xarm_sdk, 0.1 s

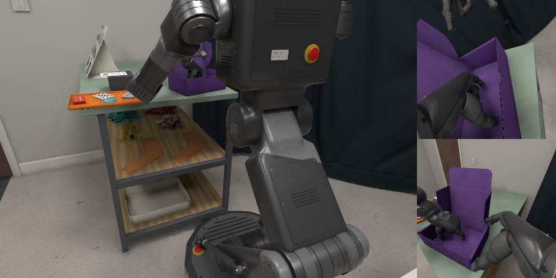R 535 -125 966, -8 62 -78, 92 35 19, 96, tips 15 -12 123, 24 104 125, 6 107 125, -10 40 66, -21 39 59. L 516 41 836, 1 0 -100, -64 77 -1, 52, tips 14 0 124, 14 -90 125, 6 -44 67, -10 -42 59, -21 -41 54. Base. Camera -610 444 1148, 83 -35 -44, -38 -93 2
right.set_servo_cartesian([535.1, -125.4, 965.8, 166.6, -36.5, 118.8])
right.set_gripper_position(850)
right.move_thumb(15.5, -12.1, 122.9)
right.move_index(23.9, 104.5, 124.8)
right.move_middle(6.5, 106.6, 125.4)
right.move_ring(-10.1, 40.0, 65.7)
right.move_little(-21.0, 39.1, 59.5)
left.set_servo_cartesian([515.7, 41.0, 836.3, -179.4, 0.4, -140.4])
left.set_gripper_position(461)
left.move_thumb(13.9, -0.1, 123.8)
left.move_index(14.4, -90.2, 125.4)
left.move_middle(6.0, -44.1, 66.5)
left.move_ring(-9.9, -41.8, 59.1)
left.move_little(-21.3, -40.7, 53.6)
base.move(0.0, 0.0, 0.0)

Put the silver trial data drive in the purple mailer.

right.set_servo_cartesian([536.1, -124.6, 965.1, 166.9, -36.5, 118.7])
right.move_thumb(15.2, -11.5, 122.9)
right.move_index(24.2, 105.7, 124.3)
right.move_ring(-10.2, 40.2, 65.4)
right.move_little(-20.6, 39.0, 59.4)
left.set_servo_cartesian([514.2, 43.3, 821.0, -180.0, 0.1, -140.3])
left.set_gripper_position(427)
left.move_thumb(14.9, -3.1, 124.8)
left.move_index(15.3, -90.1, 125.4)
left.move_middle(6.0, -43.4, 69.3)
left.move_ring(-9.9, -40.8, 62.1)
left.move_little(-21.3, -39.7, 56.6)
base.move(0.0, 0.1, 0.0)
